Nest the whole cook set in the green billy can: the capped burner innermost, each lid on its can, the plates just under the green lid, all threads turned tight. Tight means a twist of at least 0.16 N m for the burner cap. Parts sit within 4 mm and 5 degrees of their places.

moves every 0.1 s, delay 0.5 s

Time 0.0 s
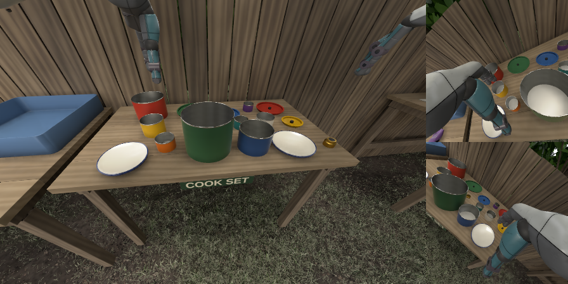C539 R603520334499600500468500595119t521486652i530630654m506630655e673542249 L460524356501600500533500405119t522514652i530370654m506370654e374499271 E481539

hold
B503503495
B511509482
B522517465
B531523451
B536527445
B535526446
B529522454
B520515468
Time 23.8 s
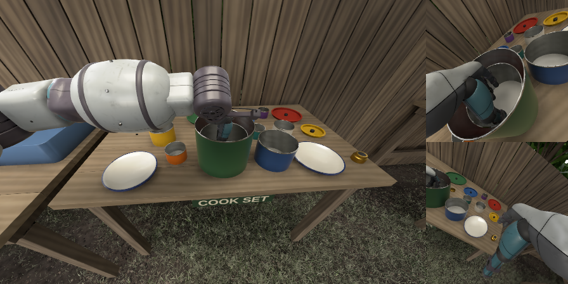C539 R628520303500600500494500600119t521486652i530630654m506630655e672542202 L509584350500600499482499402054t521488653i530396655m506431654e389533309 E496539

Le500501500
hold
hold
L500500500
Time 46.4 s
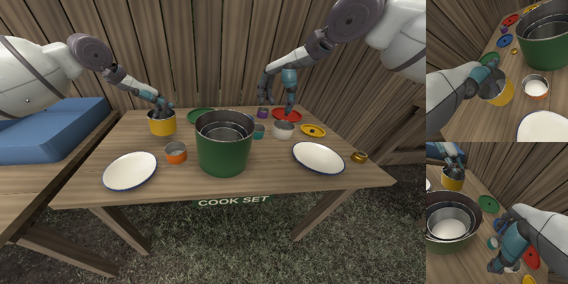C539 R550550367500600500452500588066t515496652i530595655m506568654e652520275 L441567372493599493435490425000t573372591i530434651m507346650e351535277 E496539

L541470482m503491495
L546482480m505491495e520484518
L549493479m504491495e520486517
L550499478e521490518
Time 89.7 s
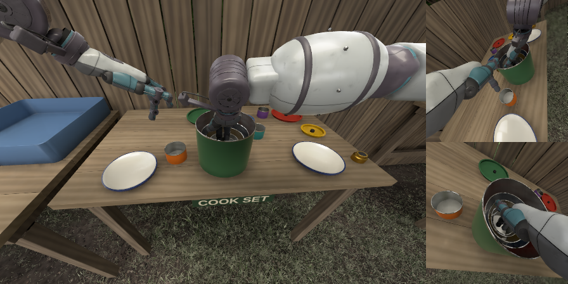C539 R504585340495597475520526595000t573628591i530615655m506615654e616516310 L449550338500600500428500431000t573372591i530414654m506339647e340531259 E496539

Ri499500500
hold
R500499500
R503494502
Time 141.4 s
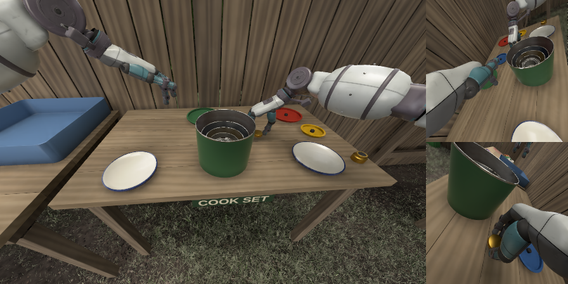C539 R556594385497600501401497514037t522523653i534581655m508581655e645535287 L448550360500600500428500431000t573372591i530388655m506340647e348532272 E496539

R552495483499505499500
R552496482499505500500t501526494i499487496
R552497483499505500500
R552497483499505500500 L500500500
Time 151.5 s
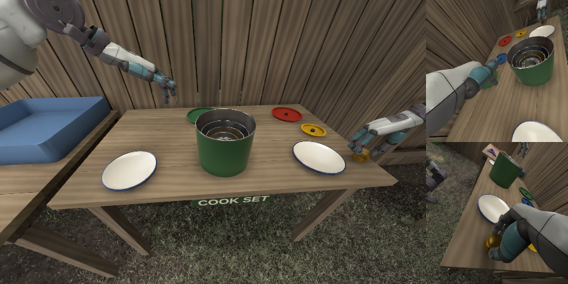C539 R650595353497600501400497508037t522523653i534580655m508580655e667534247 L447549360500600500428500431000t573372591i530388655m506340647e348531271 E496539

R499507500499498500500
R500505500499511499500
R500504500499522499500
R500504501500532500500
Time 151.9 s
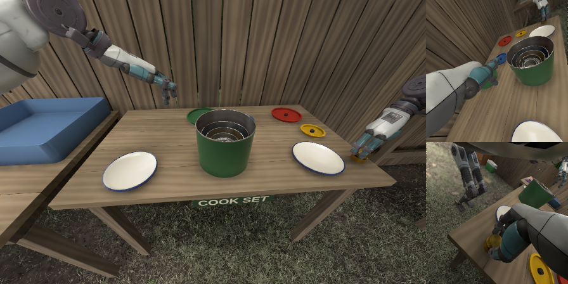C539 R650596353497600500410497457037t522523654i533580655m508580655e662534261 L447550360500600500428500431000t573372591i530388655m506340647e348532272 E496539

R500504502500537500500
R500504502500539500500
R501504502501540500500
R501504501501540500500
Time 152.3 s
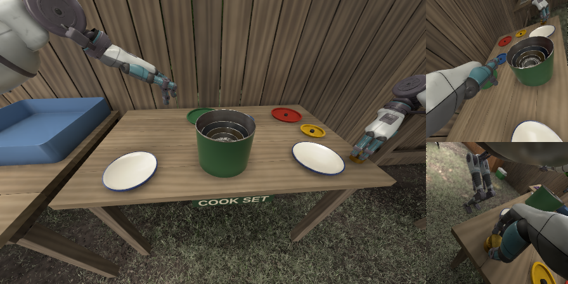C539 R650598353498600499409498460037t521523654i533580655m508580654e663534259 L447550360500600500428500431000t573372591i530388655m506340647e348532272 E496539

R501504501501540500500
R502504501501540501500
R502504501501540501500
R502504501501539500500
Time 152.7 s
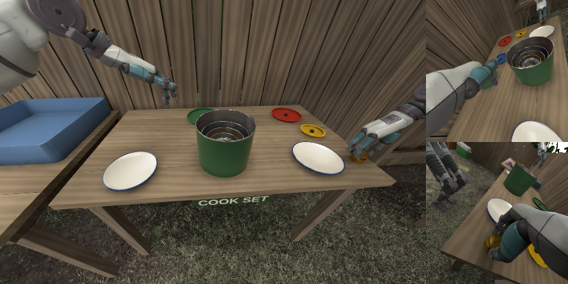C539 R649598354498600499401498512037t521523654i533580655m508580654e668536244 L447550360500600500428500431000t573372591i530388655m506340647e348532272 E496539

R502504500501537500500
R501504500501536500500
R501504500501535500500e502502481
R501504500501534500500e502500486
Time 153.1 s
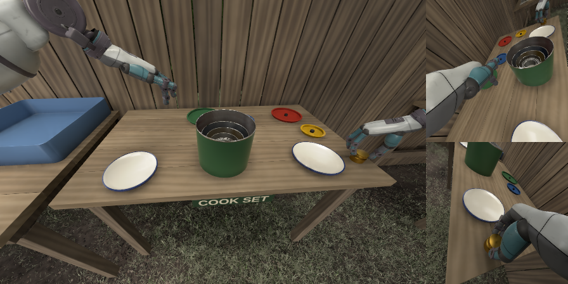C539 R650598355498600501424498565037t521523654i533580655m508580654e672539227 L447550360500600500428500431000t573372591i530388655m506340647e348532272 E496539

R502504499500534500500e501499492
R502504499500535500500
R501504499500537499500
R501504499500538499500
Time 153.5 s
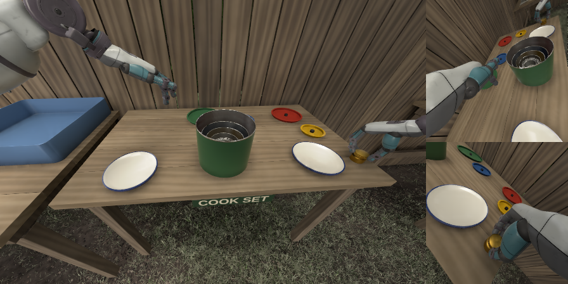C539 R651598355499600502470498595037t521523654i533580655m508580654e673542217 L447550360500600500428500431000t573372591i530388655m506340647e348532272 E496539

R501504499500539499500
R502504499500539500500
R502504499499540500500
R501504499499540499500
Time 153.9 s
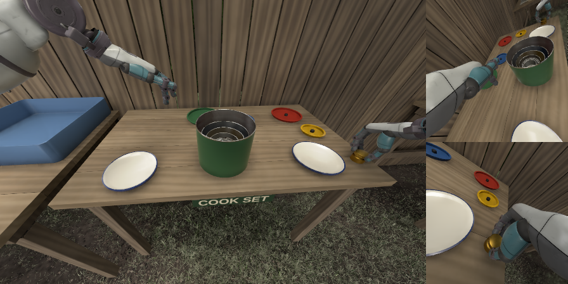C539 R652598355500600502520498598037t520523654i533580655m508580654e673541216 L448550360500600500428500431000t573372591i530388655m506340647e348532272 E496539

R501504499499540499500
R501504498499537499500
R501504498499533499500e491496535
R500503499499524499500e492500527
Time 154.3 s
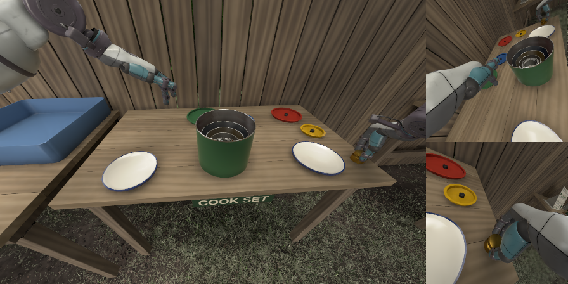C539 R652598355501600503570498571037t520523654i533580655m508580654e672539226 L447550360500600500428500431000t573372591i530388655m506340647e348532272 E496539

R500504500499512499500
hold
R500503499499501500500
hold
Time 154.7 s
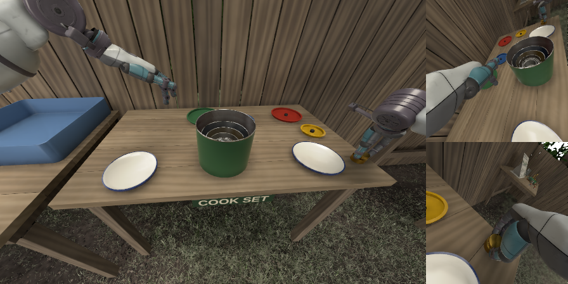C539 R652598354502600502597497523037t521523654i533580655m508580654e669536241 L448550360500600500428500431000t573372591i530388655m506340647e348532272 E496539

hold
R500499500
R500495500500499500500
R500495501500490500500
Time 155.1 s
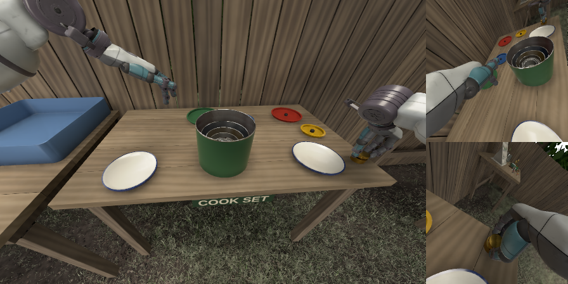C539 R652598354503600501600497507037t520523654i533580655m509580654e668536245 L447550360500600500428500431000t573372591i530388655m506340647e348532272 E496539

R500497501500480500500
R500499500501471501500
R499499501501465501500
R499499501501461501500
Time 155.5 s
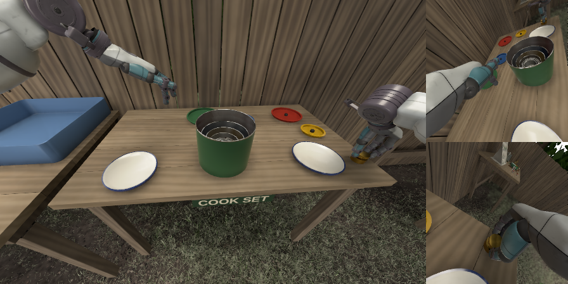C539 R652597354503600500600497507037t521523654i533580655m509580655e668536245 L447550360500600500428500431000t573372591i530388655m506340647e348532272 E496539

R499499501501461501500
R499499501501461501500
R498499501501461501500
R499499500501461501500
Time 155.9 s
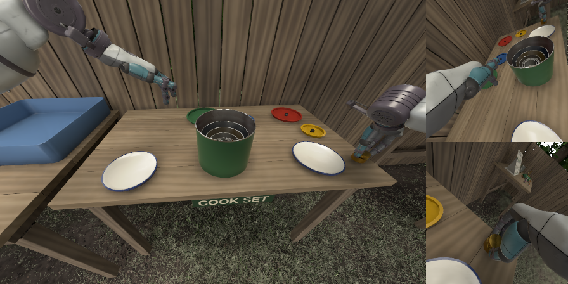C539 R652596354503600500592497539037t521523654i533580655m509580655e671538233 L447550360500600500428500431000t573372591i530388655m506340647e348532272 E496539

R499499500501462501500e502502481
R499499501501464502500
R499499501501466502500
R499499501501466501500
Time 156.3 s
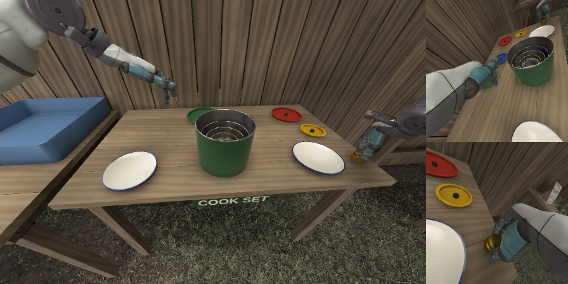C539 R652596355502600501555498584037t521523654i533580655m509580655e672541220 L447550360500600500428500431000t573372591i530388655m506340647e348532272 E496539

R499499500501466501500
R499499500500466501500
R499499500500465501500
R498499500499463501500
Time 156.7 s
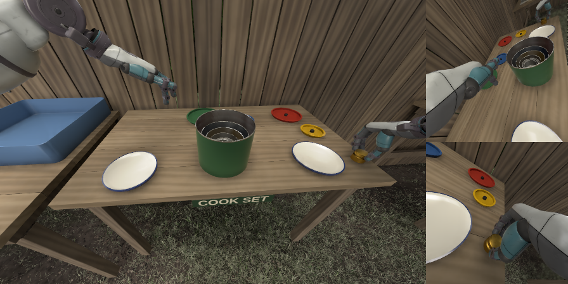C539 R651597355501600501503498600037t521523654i533580655m509580655e672542215 L447550360500600500428500431000t573372591i530388655m506340647e348532272 E496539

R499499500499462501500
R499499500499461501500
R499499500499461501500e493493541 Le501500500
R499499499499461501500
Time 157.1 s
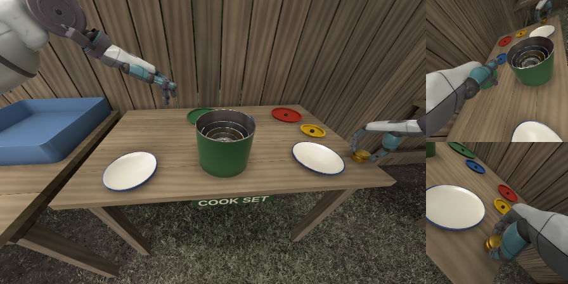C539 R650597355500600502453498588037t521523654i533580655m509580655e672541220 L447550360500600500428500431000t573372591i530388655m506340647e348532272 E496539

R499500499499461500500
R499498500499461500500
R499498499499460500500e485496543
R499499499499462500500
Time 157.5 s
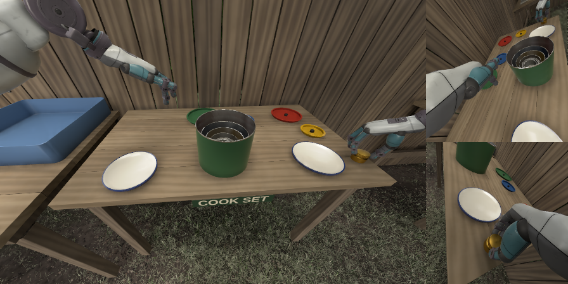C539 R650597354498600502413498549037t521523654i533580655m509580655e670537235 L447550360500600500428500431000t573372591i530388655m506340647e348532272 E496539

R500500499498467499500
R500499499498474499500
R499504499499485499500
R499507500499498499500
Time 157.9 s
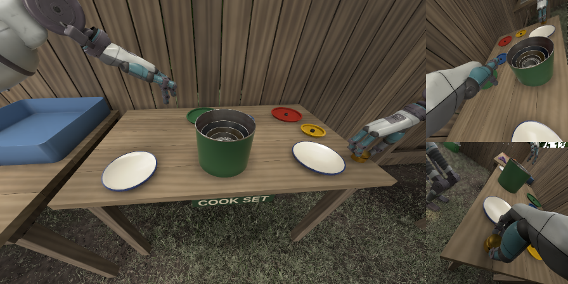C539 R650596354497600501400497493037t521523654i533580655m509580655e665534252 L447549360500600500428500431000t573372591i530388655m506340647e348531272 E496539

R500505500499511499500
R500504501499522500500
R500504501500532500500
R500504501500537500500
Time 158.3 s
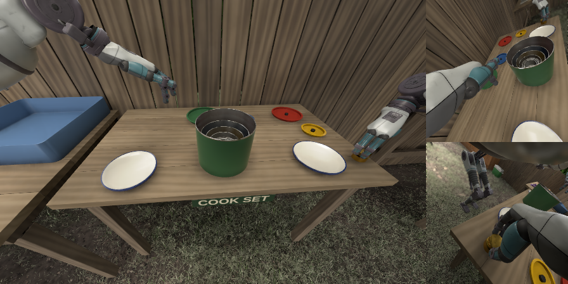C539 R650596353497600499413497451037t521523654i533580655m509580655e661532262 L448549360500600500428500431000t573372591i530388655m506340647e348531271 E496539

R501504501500539500500
R501504502501540500500
R501504501501540500500
R502504501501540501500
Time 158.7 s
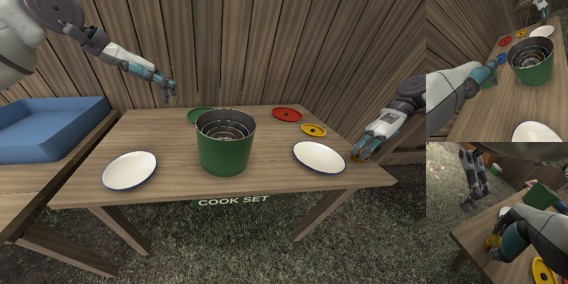C539 R649597353498600499405498470037t521523654i533580655m509580654e664533256 L448549360500600500428500431000t573372591i530388655m506340647e348531272 E496539

R502504501501540501500
R502504501501540500500e506508460
R502504501501539500500e505506464
R502504500501537500500e504504469
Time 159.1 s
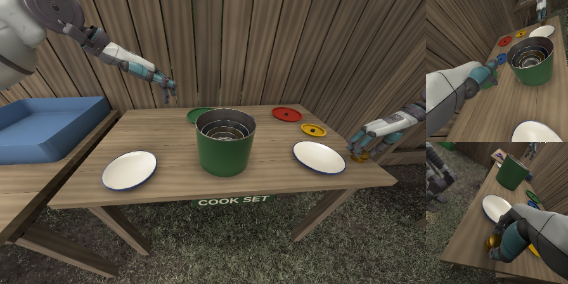C539 R650597354499600500404499527037t521523654i533580655m509580654e670536239 L448549360500600500428500431000t573372591i530388655m506340647e348531272 E496539

R502504500501536500500e503505474
R501504500501535500500e502504480
R501504500501534500500e501502486
R501504499501533500500e500501492
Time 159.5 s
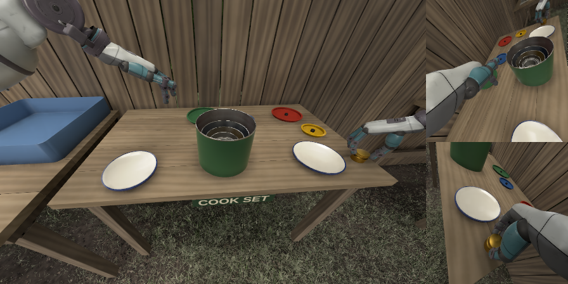C539 R650598355499600501435499576037t521523654i533580655m509580654e672540223 L447550360500600500428500431000t573372591i530388655m506340647e348531272 E496539

R501504499500534500500e501499497
R501504499500536500500
R501504500500537499500t505527494
R502504499500539499500
